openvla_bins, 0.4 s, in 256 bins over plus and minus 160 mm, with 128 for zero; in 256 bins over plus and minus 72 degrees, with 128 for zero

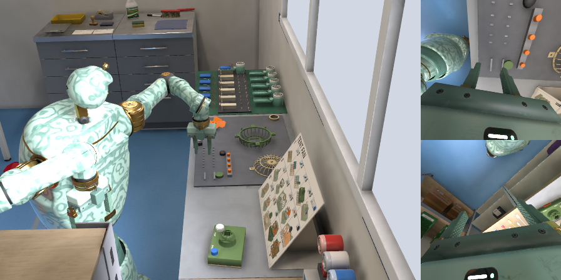R -326 224 1297, 3 86 51, 52 -45 73, 110. L -31 45 1904, 4 86 50, 99 4 -16, 44. Base. Camera 1113, -3 -86 -50

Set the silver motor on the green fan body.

128 128 128 128 128 128 255 122 92 197 128 128 128 101 128 128 128
